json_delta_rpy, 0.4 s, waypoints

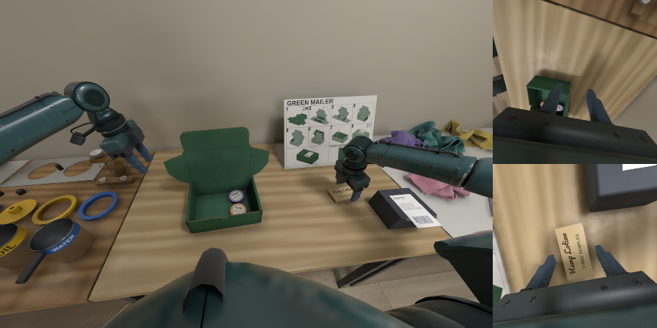R 428 -456 40, 0 -26 -97, -100 -3 1, 76. L 530 226 192, 0 -19 -98, 100 -2 0, 45. Base. Head -10 43. Camera 111 -14 535, 72 -13 -68, -18 -98 0

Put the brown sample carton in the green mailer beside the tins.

{"right": {"position": {"x": 2.0, "y": -1.9, "z": -21.7}, "rotation": {"roll": 0.0, "pitch": -0.1, "yaw": 0.0}}, "left": {"position": {"x": 0.0, "y": -0.1, "z": 0.2}}, "base": {"forward": 0.1, "left": 0.2, "turn_left": 0.0}, "head": {"pan": 0.2, "tilt": -0.1}}
